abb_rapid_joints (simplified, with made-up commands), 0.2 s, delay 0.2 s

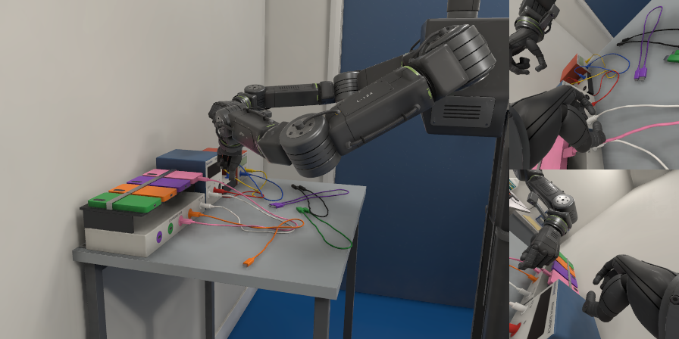R joints 64 36 -66 59 142 -49 -92, 665 -122 1029, 33 54 -77, 17 77 61, 7, tips 15 26 90, 15 53 92, 6 36 62, -9 34 55, -18 33 50. L joints 55 21 -61 78 68 -58 -33, 579 1 920, 14 1 -99, -28 96 -3, 6, tips 15 -26 90, 15 -53 92, 6 -37 61, -8 -35 53, -18 -34 48. Torso joints 783. Base. Camera 178 1184 1255, 27 -93 -24, -96 -28 1
T_ROB_R: MoveAbsJ [64.4,35.5,-65.7,58.5,142.2,-48.7,-92.0], v10, fine, tool0;
T_ROB_R: g_MoveTo 6.5;
T_ROB_R: Set_thumb [14.7,25.6,90.4];
T_ROB_R: Set_index [14.7,53.0,91.8];
T_ROB_R: Set_middle [5.6,36.4,62.3];
T_ROB_R: Set_ring [-8.5,34.1,55.2];
T_ROB_R: Set_little [-18.3,33.2,49.6];
T_ROB_L: MoveAbsJ [54.8,20.6,-61.4,77.8,67.7,-57.8,-32.6], v10, fine, tool0;
T_ROB_L: g_MoveTo 6.3;
T_ROB_L: Set_thumb [14.8,-25.9,90.1];
T_ROB_L: Set_index [15.2,-53.1,91.8];
T_ROB_L: Set_middle [5.5,-36.6,61.0];
T_ROB_L: Set_ring [-8.2,-34.7,53.3];
T_ROB_L: Set_little [-18.5,-33.6,48.0];
Set_torso [783.1];
Set_base [0.0,0.0,0.0];

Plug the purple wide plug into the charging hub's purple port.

T_ROB_R: MoveAbsJ [64.4,35.4,-65.7,58.4,142.2,-48.7,-92.1], v10, fine, tool0;
T_ROB_R: g_MoveTo 6.6;
T_ROB_R: Set_thumb [14.4,25.8,90.9];
T_ROB_R: Set_index [14.5,53.6,92.1];
T_ROB_R: Set_middle [5.6,36.5,62.0];
T_ROB_R: Set_ring [-8.5,34.1,55.3];
T_ROB_R: Set_little [-18.2,33.2,49.3];
T_ROB_L: MoveAbsJ [42.0,10.9,-71.5,95.2,10.7,-70.6,22.2], v400, fine, tool0;
T_ROB_L: g_MoveTo 6.5;
T_ROB_L: Set_thumb [15.2,-25.2,90.2];
T_ROB_L: Set_index [15.3,-53.0,91.8];
T_ROB_L: Set_middle [5.5,-36.5,62.4];
T_ROB_L: Set_ring [-8.2,-33.4,55.1];
T_ROB_L: Set_little [-17.6,-32.4,50.5];
Set_base [0.0,0.1,0.0];
